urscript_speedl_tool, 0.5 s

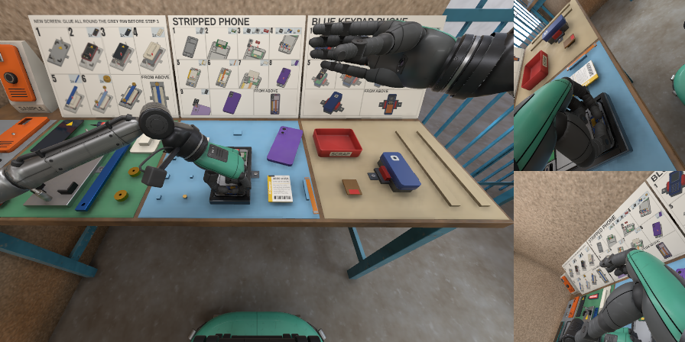R 99 83 299, -100 1 0, 1 10 100, 96, tips 15 -12 123, 21 106 124, 4 106 125, -13 107 122, -28 104 102. L -62 380 253, 0 100 0, -100 0 -1, 1, tips 18 -35 106, 19 -56 107, 7 -45 62, -10 -42 56, -22 -42 51. Base. Head 0 38. Camera 1220, 0 77 64, 100 0 0

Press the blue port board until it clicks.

speedl(in_tool([0.000, 0.000, 0.000, 0.00, 0.00, 0.00]), a=5) # right
rq_move(0) # right
set_thumb([0.000, 0.000, 0.000]) # right
set_index([0.000, 0.000, 0.000]) # right
set_middle([0.000, 0.000, 0.000]) # right
set_ring([0.000, 0.000, 0.000]) # right
set_little([0.000, 0.000, 0.000]) # right
speedl(in_tool([-0.001, 0.002, -0.013, 0.00, 0.00, 0.00]), a=5) # left
rq_move(245) # left
set_thumb([0.000, 0.001, 0.000]) # left
set_index([-0.002, -0.007, 0.000]) # left
set_middle([0.000, 0.002, 0.013]) # left
set_ring([0.000, 0.001, 0.007]) # left
set_little([0.001, 0.007, 0.009]) # left
set_base([0.000, 0.000, 0.000])
set_head([0.00, 0.00])
